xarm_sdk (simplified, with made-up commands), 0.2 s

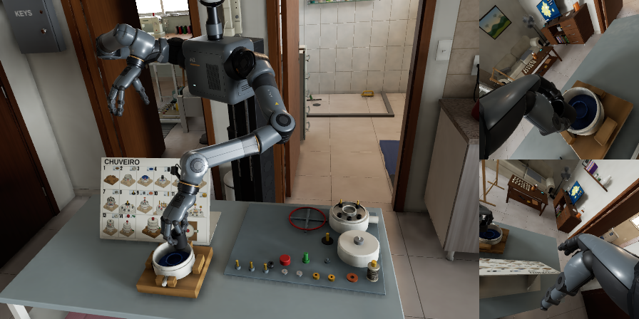R 505 24 1291, 0 0 -100, 100 0 0, 96, tips 17 -13 122, 29 106 123, 6 107 125, -18 107 121. L 651 370 995, -1 -1 -100, -99 -14 1, 36, tips 17 -20 124, 26 -71 125, 6 -72 124, -14 -43 56. Camera 1138 1142 1717, -63 -62 -48, -66 74 -8
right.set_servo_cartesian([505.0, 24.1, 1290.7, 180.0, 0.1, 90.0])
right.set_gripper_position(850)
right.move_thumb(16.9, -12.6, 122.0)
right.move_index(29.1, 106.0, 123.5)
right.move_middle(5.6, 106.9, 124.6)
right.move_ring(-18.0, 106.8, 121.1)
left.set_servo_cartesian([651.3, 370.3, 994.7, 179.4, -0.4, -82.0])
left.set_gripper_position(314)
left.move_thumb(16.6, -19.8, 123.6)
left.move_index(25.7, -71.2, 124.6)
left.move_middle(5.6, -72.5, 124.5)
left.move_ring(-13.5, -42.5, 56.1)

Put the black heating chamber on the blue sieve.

right.set_servo_cartesian([504.8, 24.2, 1290.8, 180.0, 0.0, 90.1])
left.set_servo_cartesian([672.8, 356.5, 978.4, 179.7, -0.4, -83.5])
left.set_gripper_position(186)
left.move_thumb(18.7, -39.9, 119.4)
left.move_index(24.8, -60.8, 122.6)
left.move_middle(5.6, -62.0, 121.5)
left.move_ring(-13.4, -42.6, 56.0)
